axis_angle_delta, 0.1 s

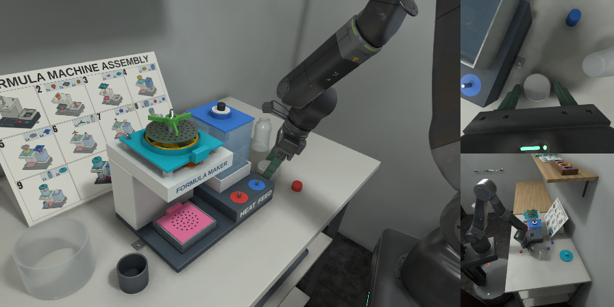R 478 -175 33, 33 9 -94, 26 -97 0, 70. Base. Camera 286 524 516, 34 -77 -54, -88 -46 9

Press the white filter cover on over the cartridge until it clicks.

position: 0.1 0.1 -0.7; gripper: 4.4
base: 0.0 0.0 0.0
